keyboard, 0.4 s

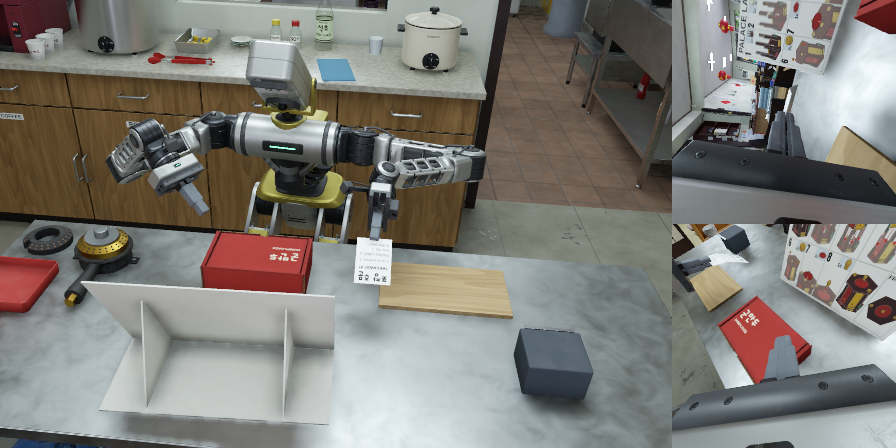R -272 714 1176, 63 62 -48, -60 0 -80, 0. L 111 748 1133, -15 21 -97, 2 98 21, 0. Base. Camera 1706, 2 53 84, 100 -3 0

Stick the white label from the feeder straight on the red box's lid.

L> a88 f2 w17 z4
